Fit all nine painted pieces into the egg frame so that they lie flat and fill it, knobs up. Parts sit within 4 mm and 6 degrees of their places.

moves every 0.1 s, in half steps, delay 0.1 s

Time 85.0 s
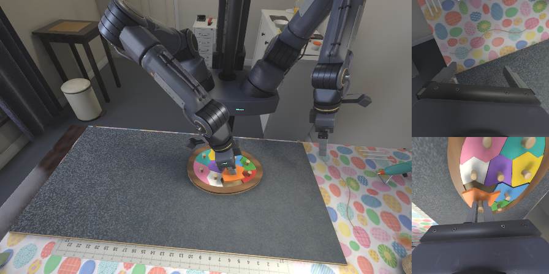C545 R525634342536593499503500600013e450540383 L603620362531593482450500413110e596501416

R500520502
R502524504500500502500
R500522502
R500518502
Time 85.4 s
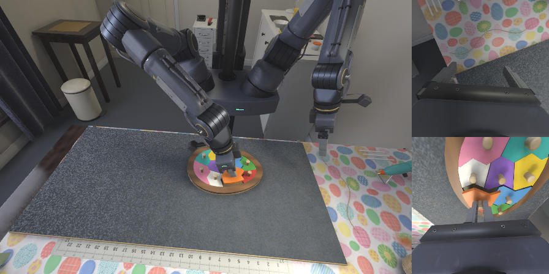C545 R526638342534594499503500600013e451542382 L603620362531593482450500413110e596501416

R500512502
R500510502
R500508502
R498508502
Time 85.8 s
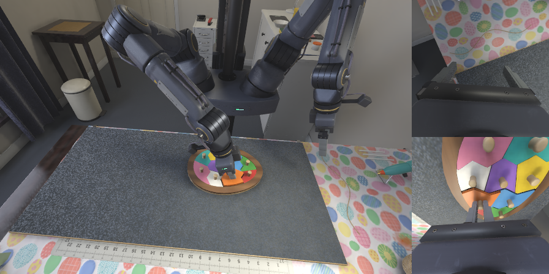C545 R526641342534594499503500600013e452543381 L603620362531593482450500413110e596501416

R498504502
R498504502
R500502502
hold
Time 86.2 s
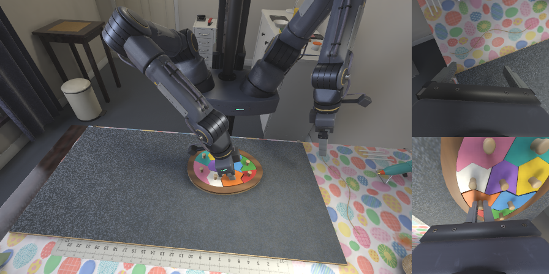C545 R525642342534594499503500600013e452544381 L603620362531593482450500413110e596501416

hold
R500500502500500500517
hold
hold
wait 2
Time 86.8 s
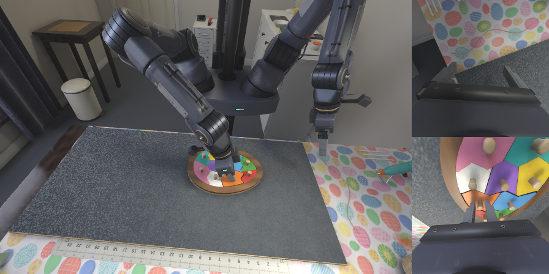C545 R525642342534594499503500600030e452544381 L603620362531593482450500413110e596501416

hold
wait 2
R500480502
R500460504498502500500
R495434510498506500500
